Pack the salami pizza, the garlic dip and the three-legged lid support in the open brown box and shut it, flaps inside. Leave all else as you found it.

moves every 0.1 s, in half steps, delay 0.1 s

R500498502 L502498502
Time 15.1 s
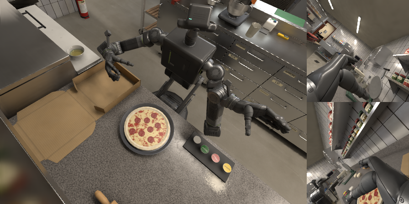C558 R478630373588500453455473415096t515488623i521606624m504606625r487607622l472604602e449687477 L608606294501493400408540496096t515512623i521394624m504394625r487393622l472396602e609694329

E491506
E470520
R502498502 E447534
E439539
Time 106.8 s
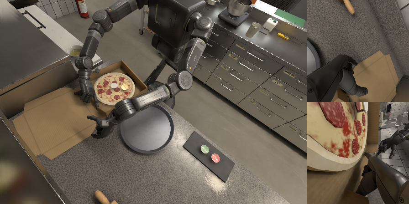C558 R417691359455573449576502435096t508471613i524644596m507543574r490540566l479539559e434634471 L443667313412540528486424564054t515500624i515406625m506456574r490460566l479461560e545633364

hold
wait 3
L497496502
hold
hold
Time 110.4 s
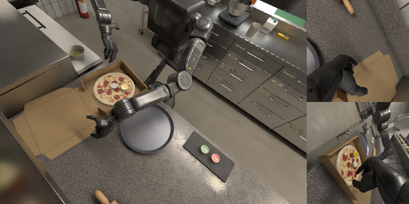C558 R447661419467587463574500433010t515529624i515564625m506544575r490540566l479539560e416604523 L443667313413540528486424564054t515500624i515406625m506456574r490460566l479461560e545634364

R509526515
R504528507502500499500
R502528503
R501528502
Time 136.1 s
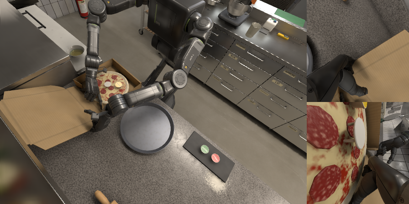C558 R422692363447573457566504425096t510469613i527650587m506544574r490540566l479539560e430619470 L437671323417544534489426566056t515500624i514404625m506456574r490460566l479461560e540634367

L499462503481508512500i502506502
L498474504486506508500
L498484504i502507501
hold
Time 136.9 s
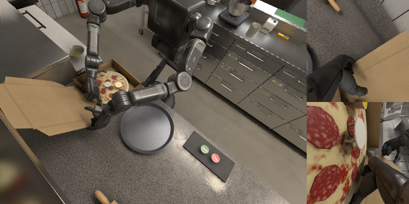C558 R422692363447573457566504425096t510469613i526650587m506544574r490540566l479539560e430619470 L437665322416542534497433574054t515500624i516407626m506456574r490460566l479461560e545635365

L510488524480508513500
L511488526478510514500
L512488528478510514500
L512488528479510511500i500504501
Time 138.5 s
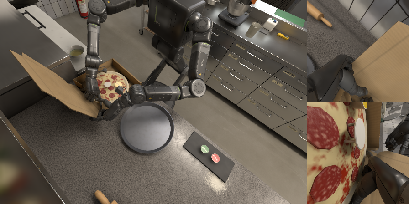C558 R422692363447573457566504425096t510469613i526650587m506544574r490540566l479539560e430619470 L445659332412536530518466592054t515500624i515407625m506456574r490460566l479461560e567645364

L513492518487502506500i500503501
L514488515487500506500
L510480513487500506500
L507470507489500505500
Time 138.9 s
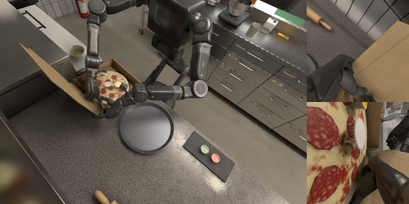C558 R422692363446573457566504425096t510468613i526650587m506544574r490540566l479539560e430619470 L448657334410535528519475595054t515500624i515407626m506456574r490460566l479461560e571647364

L502458503492502503500i501502501
L499446498495502503500
L495436496495502503500i501501500
L495436496495500503500e492472486
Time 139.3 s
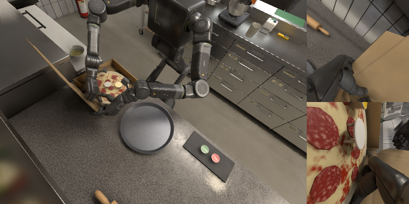C558 R422692363446573457566504425096t510468613i526650587m506544574r490540566l479539560e430619470 L448650334410534527521479595054t515500624i515407626m506456574r490460566l479461560e572645363

L496436498494500501500
L498436501494502501500i500501500
L499436503497504502500i499500500
L499436503497504502500i500499500
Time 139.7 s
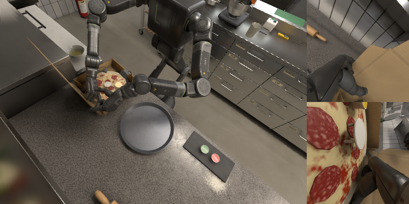C558 R422692363446573457566504425096t510468613i526650587m506544574r490540566l479539560e430619470 L447636333410533527523482596054t515500624i515407626m506456574r490460566l479461560e570639360

L500436500497504502500
L501442502497504502500
L501460502
Li500501500
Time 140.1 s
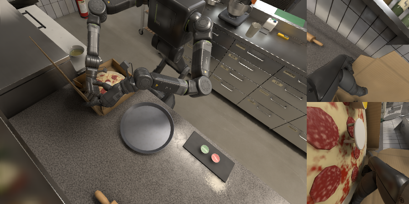C558 R422692363446573457566504425096t510468613i526650587m506544574r490540566l479539560e430619470 L447626333410532529525484596055t515500624i515405626m506456574r490460566l479461560e569635359

L499496503
L499498503498500501500
Li500501500
hold
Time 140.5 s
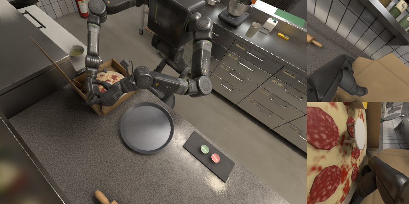C558 R422692363446573457566504425096t510468613i526650587m506544574r490540566l479539560e430619470 L447625333410532529525485596055t515500624i515406625m506456574r490460566l479461560e569634359

R505496509
R509478511
R513460513497498499500
R514446515497498499500t502499500i498493509
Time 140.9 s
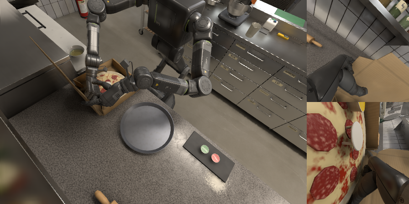C558 R423689364447573457566504425096t515471615i529649589m506544574r490540566l479539560e428618473 L447625333410532529525485596054t515500624i515406625m506456574r490460566l479461560e569635359

R513442518t500499500i496494509
R512444516t499500500i495494508
R510456513i497495506
R505476509i499495505
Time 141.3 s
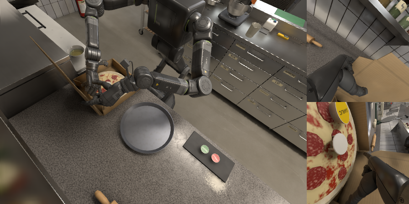C558 R425679366447573456567504425096t515474617i524642598m506544574r490540566l479539560e426614476 L447625333410532529525485596054t515500624i515406625m506456574r490460566l479461560e569635359

Rt500497498i503498502
Rt500497498i503502497
Ri502504495
Rt501498499i501504496
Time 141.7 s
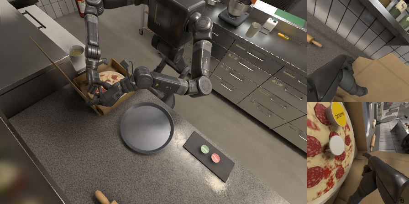C558 R425678367447573456567503425096t514470614i526640600m506544574r490540566l479539560e425612477 L447625333410532529525485596054t515500624i515406625m506456574r490460566l479461560e569635359

hold
hold
R510474513t500521509i493478518 L508494509497500502500
R518448522500502500500t500526509i488443528 L514492515493502504500
R529420532500504500500t500526508i490445524 L519490519490502504500
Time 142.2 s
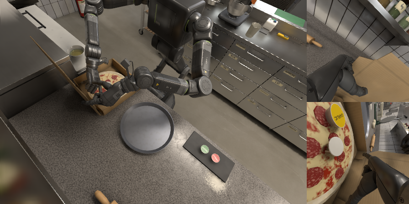C558 R426675368447573456567504425094t515479619i523632608m506544574r490540566l479539560e425612478 L448625333410532529526486596054t515500624i515406625m506456574r490460566l479461560e570635359

R532410537499506498500t500517503i495461510 L519488519490502504500
R527398533494514494500t500511501i499481502 L518490517492502503500
R519398526488522488500i500494500 L515494517495502503500
R509408518485528483500i500495500 L512496516495502503500i499500500
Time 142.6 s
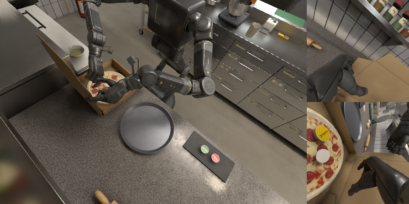C558 R432658374446573458561500421044t515503627i515580625m506544574r490540566l479539560e421605485 L452624336409532528527492596054t515500624i515406625m506456574r490460566l479461560e574636359

R502420511483530480500t499502498i500497500e494490518 L511496514493502504500
R496430505482530478500t500507499
R495432503480530479500t500511500 L504496507i500501500
R494436506481530481500t500503500i500496500
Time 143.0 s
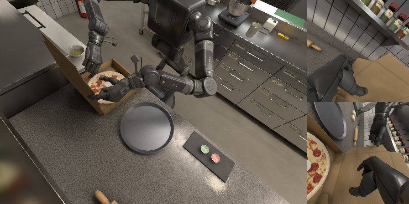C558 R432641375448576460541481411035t515510624i515577625m506544574r490540566l479539560e420604489 L453623338409530528528496596055t515500624i514405625m506456574r490460566l479461560e577636360

R494434506481530481500t501513499i502485497m500500498r500500499l500500498 Li501501500
R495436503483530480500t500503500i500501500m500499500r500500501l500499500
R495436503483530480500t500501500i500504500m500500501
R496436505481530481500t499499500i499509501m500500501r500500501l500500501
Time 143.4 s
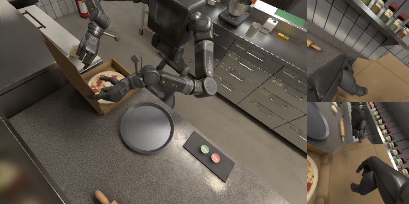C558 R431631376450578461522468408025t516518624i516571625m506543574r490540566l479539559e419604490 L453623338409531528528496596055t515500624i515406625m506456574r490460566l479461560e577636360

R496434505481530481500e501488494
R496434505481530481500
R496432505481530481500
R496432505480530479500 Li500501501
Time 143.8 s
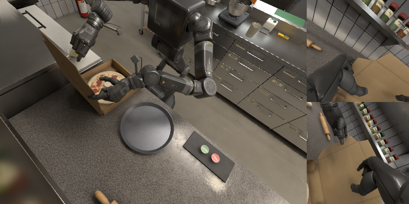C558 R430618376453579461498455411028t515517624i515577625m506543574r490540566l479539560e420603488 L453623338409531528528495596055t515500624i515406625m506456574r490460566l479461560e577637359

R496436505482530478500
R493436504483530480500
R496434505483530480500e511476479
R494434506481530481500e511474477
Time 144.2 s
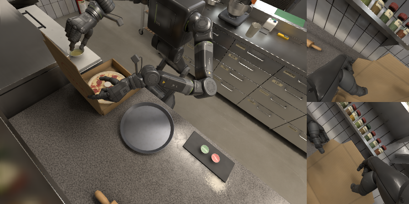C558 R429605376457581461471446421028t515517624i515577625m506543574r490540566l479539560e422599484 L454623338409531528528496596055t515500624i515405626m506456574r490460566l479461560e577637359

R493434504481530481500e515474474 Li500502500
R487436498483530480500e517476471
R478438488484528482500e521474466
R457452465487522487500e523480462
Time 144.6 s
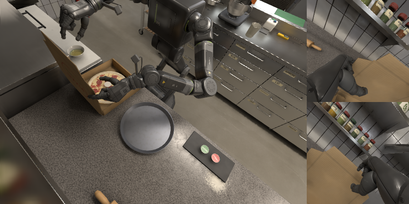C558 R427594376460582459451443434028t515517624i515577625m506543574r490540566l479539560e424595480 L454623338409531528528496596054t515500624i515406626m506456574r490460566l479461560e577637359

R439474444491512494500e524492459
R436486438496506498500e526494458
R447496448
R469498470
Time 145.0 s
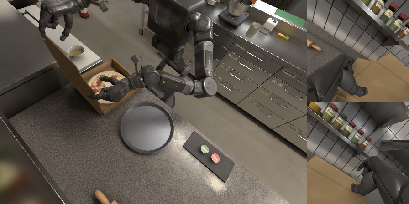C558 R417589365460582459443443441028t515517624i515577625m506543574r490540566l479539560e429592472 L453623338409531528528496596054t515500624i515406626m506456574r490460566l479461560e577637359

Li500500499
L500496504
R499498506
hold
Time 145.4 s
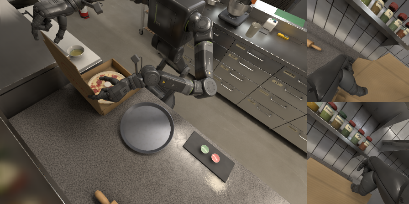C558 R414589362460582459443443441028t515517624i515577625m506543574r490540566l479539560e431592470 L453623338409531528528496596054t515500624i515406625m506456574r490460566l479461560e577637359

R501508506t500505500i500496500
R508526509498500501500 Li500500501
R511540514497500502500t500505500i500496500
R511546517495500503500t500504500i500496500
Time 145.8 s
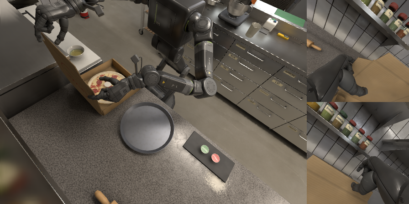C558 R415592363460581458444442441023t515521624i515574625m506543574r490540566l479539560e430593470 L453623338409531528528496596055t515500624i515405625m506456574r490460566l479461560e577637359

R509540515t500503500i500496500
R507534512497500502500t500503500i500496500
R507520507t500503500i500496500
R504508507t500503500i500496500
